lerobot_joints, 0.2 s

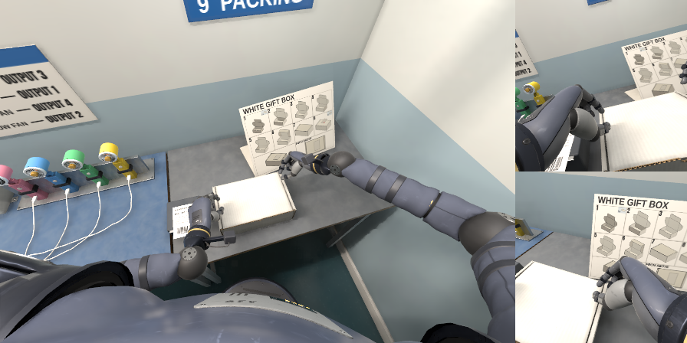R joints 51 35 -79 89 67 -30 35, 527 -15 944, -22 50 -84, 91 41 0, 2, tips 15 34 124, 16 59 125, 6 43 75, -10 41 66, -22 40 59. L joints -7 46 -59 125 -54 -73 121, 378 181 942, 58 -18 -79, -75 -51 -43, 9, tips 15 -29 124, 15 -64 125, 7 -43 73, -10 -40 66, -21 -39 58. Torso joints 850. Base. Head 9 56. Camera 120 12 1550, 55 9 -83, 16 -99 0
{"right_j1.pos": 51.1, "right_j2.pos": 35.3, "right_j3.pos": -79.2, "right_j4.pos": 88.9, "right_j5.pos": 67.4, "right_j6.pos": -29.8, "right_j7.pos": 35.5, "right_grip.pos": 2, "right_thumb_x.pos": 15.2, "right_thumb_y.pos": 34.0, "right_thumb_z.pos": 124.2, "right_index_x.pos": 16.0, "right_index_y.pos": 58.8, "right_index_z.pos": 125.4, "right_middle_x.pos": 5.7, "right_middle_y.pos": 43.3, "right_middle_z.pos": 74.6, "right_ring_x.pos": -10.0, "right_ring_y.pos": 40.7, "right_ring_z.pos": 66.2, "right_little_x.pos": -21.7, "right_little_y.pos": 39.6, "right_little_z.pos": 59.3, "left_j1.pos": -6.8, "left_j2.pos": 46.0, "left_j3.pos": -58.9, "left_j4.pos": 125.4, "left_j5.pos": -53.9, "left_j6.pos": -73.5, "left_j7.pos": 120.5, "left_grip.pos": 10, "left_thumb_x.pos": 15.0, "left_thumb_y.pos": -28.8, "left_thumb_z.pos": 124.3, "left_index_x.pos": 15.2, "left_index_y.pos": -63.9, "left_index_z.pos": 125.3, "left_middle_x.pos": 6.7, "left_middle_y.pos": -42.6, "left_middle_z.pos": 73.0, "left_ring_x.pos": -10.1, "left_ring_y.pos": -40.3, "left_ring_z.pos": 65.6, "left_little_x.pos": -20.8, "left_little_y.pos": -39.2, "left_little_z.pos": 58.2, "t1.pos": 850.4, "forward.pos": 0.0, "left.pos": 0.0, "turn_left.pos": 0.0, "pan.pos": 9.0, "tilt.pos": 56.0}

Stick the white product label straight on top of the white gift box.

{"right_j1.pos": 51.1, "right_j2.pos": 35.3, "right_j3.pos": -79.1, "right_j4.pos": 89.0, "right_j5.pos": 67.3, "right_j6.pos": -29.8, "right_j7.pos": 35.6, "right_grip.pos": 2, "right_thumb_x.pos": 15.2, "right_thumb_y.pos": 34.3, "right_thumb_z.pos": 124.0, "right_index_x.pos": 15.8, "right_index_y.pos": 59.3, "right_index_z.pos": 125.6, "right_middle_x.pos": 5.6, "right_middle_y.pos": 43.1, "right_middle_z.pos": 74.5, "right_ring_x.pos": -10.0, "right_ring_y.pos": 40.8, "right_ring_z.pos": 66.2, "right_little_x.pos": -21.6, "right_little_y.pos": 39.6, "right_little_z.pos": 59.0, "left_j1.pos": -14.6, "left_j2.pos": 51.9, "left_j3.pos": -61.6, "left_j4.pos": 124.8, "left_j5.pos": -68.8, "left_j6.pos": -76.8, "left_j7.pos": 126.3, "left_grip.pos": 11, "left_thumb_x.pos": 15.0, "left_thumb_y.pos": -28.2, "left_thumb_z.pos": 124.4, "left_index_x.pos": 14.9, "left_index_y.pos": -64.7, "left_index_z.pos": 125.4, "left_middle_x.pos": 5.7, "left_middle_y.pos": -43.1, "left_middle_z.pos": 74.1, "left_ring_x.pos": -10.3, "left_ring_y.pos": -40.5, "left_ring_z.pos": 66.3, "left_little_x.pos": -20.7, "left_little_y.pos": -39.1, "left_little_z.pos": 59.7, "t1.pos": 850.0, "forward.pos": 0.1, "left.pos": 0.0, "turn_left.pos": 0.0, "pan.pos": 8.9, "tilt.pos": 56.0}
